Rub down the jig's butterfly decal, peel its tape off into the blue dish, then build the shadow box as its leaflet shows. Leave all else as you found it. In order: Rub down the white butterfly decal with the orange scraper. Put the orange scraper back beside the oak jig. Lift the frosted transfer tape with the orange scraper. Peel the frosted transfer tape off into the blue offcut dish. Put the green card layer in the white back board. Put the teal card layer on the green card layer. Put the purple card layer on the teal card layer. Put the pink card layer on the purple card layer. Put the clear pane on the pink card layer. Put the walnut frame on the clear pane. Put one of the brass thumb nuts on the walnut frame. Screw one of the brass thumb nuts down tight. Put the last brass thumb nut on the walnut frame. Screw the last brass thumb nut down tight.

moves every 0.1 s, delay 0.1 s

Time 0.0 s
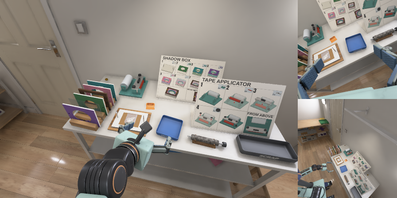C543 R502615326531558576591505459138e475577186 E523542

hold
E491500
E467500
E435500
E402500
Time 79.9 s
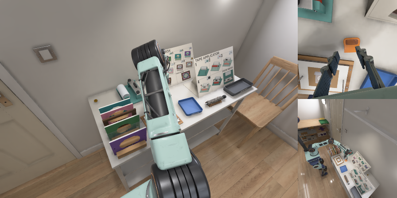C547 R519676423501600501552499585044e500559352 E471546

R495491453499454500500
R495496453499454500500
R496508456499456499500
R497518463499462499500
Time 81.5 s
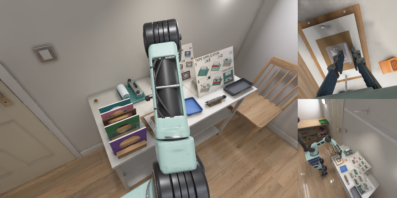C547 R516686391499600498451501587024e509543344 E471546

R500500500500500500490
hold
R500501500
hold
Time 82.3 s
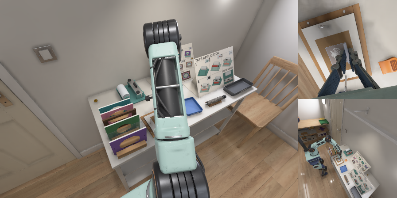C547 R516686391499600498451501587008e509543345 E471546

R500500499
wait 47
R500500500500500500495
hold
R500499500
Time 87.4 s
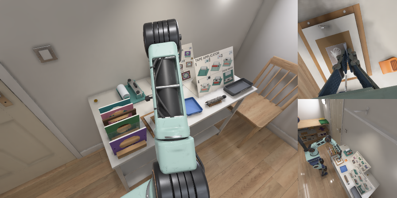C547 R516686391499600498451501587003e509543344 E471546

hold
hold
hold
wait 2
R501500498501500501500
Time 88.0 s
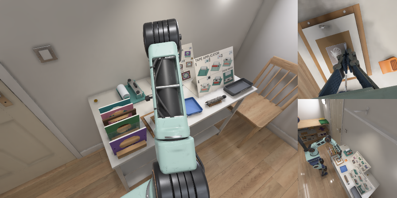C547 R516686391499600498451501587001e508543344 E471546

R503500496502500501500
R503500495502500501500
R503500494502500501500
R504500494
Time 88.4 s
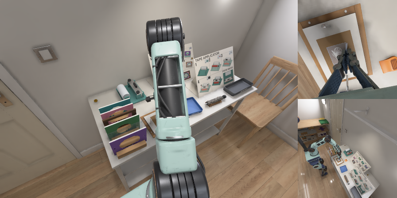C547 R517686390498600501451498587001e511542343 E471546

R504501493501500501500
R503501495502500501500
R503500494501500501500
R504499494501500501500
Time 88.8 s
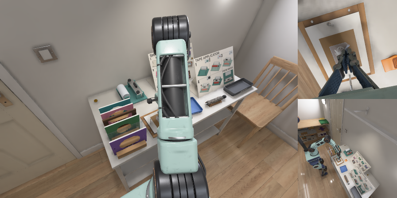C547 R518686387496600504451495587001e514540342 E471546

R505500493501500501500
R505500492501500501500
R505500492
R503500494501500501500
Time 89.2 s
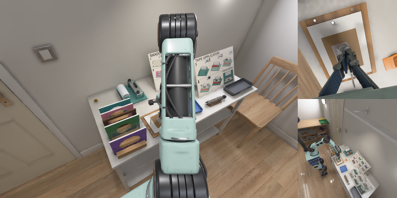C547 R519686385494600507451491587001e518538341 E471546

R503500494501500501500
R504500493501500501500
R505500492501500501500
R504499493501500501500
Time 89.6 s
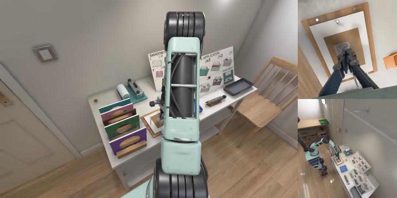C547 R520686383493599509451489586001e522537340 E471546

R503499495501500501500
R503500495501500501500
R504500493501500501500
R505500492501500501500
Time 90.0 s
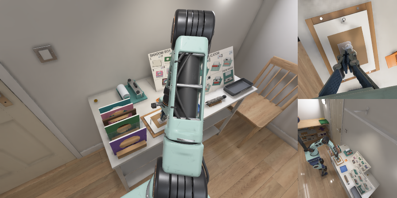C547 R522685381491599512451486586001e526536338 E471546

R505500492501501500500
R503499495502501501500
R503500496502500501500
R504500494
